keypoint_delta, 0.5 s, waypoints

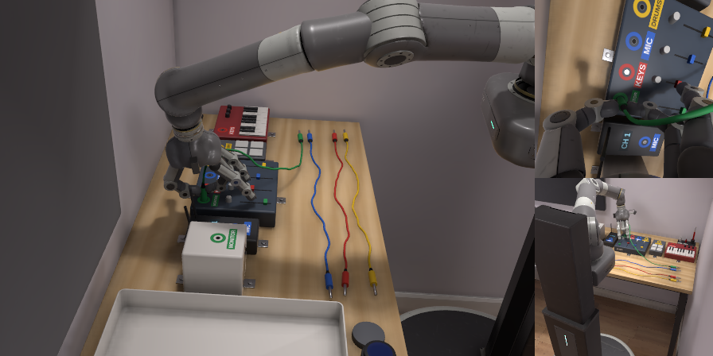R -111 698 1034, 14 96 23, 98 -17 13, 8, tips 0 -19 157, 30 95 176, 0 12 159, -30 99 175. Base. Camera 1564, 2 54 84, 100 -4 0

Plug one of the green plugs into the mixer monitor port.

R498499500483505498527495504t500491501i500530481m500514501r500526482 B500500500
